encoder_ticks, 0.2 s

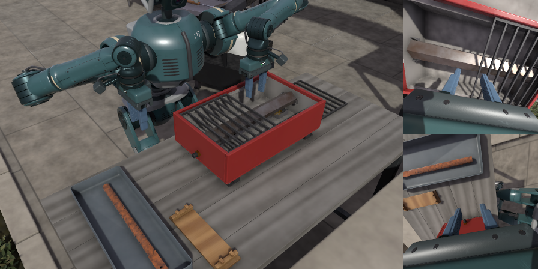R joints 123 71 -92 117 -66 110 -40, 343 -314 223, 1 1 -100, -100 1 -1, 42. L joints 123 30 -102 105 -63 87 -108, 402 84 194, 3 0 -100, 0 -100 0, 46. Torso joints 278. Base. Camera 1074 -653 799, -62 47 -62, 62 79 -2
3449,2860,1003,3379,1296,3305,1596,42,3451,2385,889,3244,1335,3040,819,46,278,0,0,2048

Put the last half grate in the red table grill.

3449,2860,1003,3380,1296,3305,1597,42,3459,2496,883,3306,1308,3062,777,46,278,0,0,2048
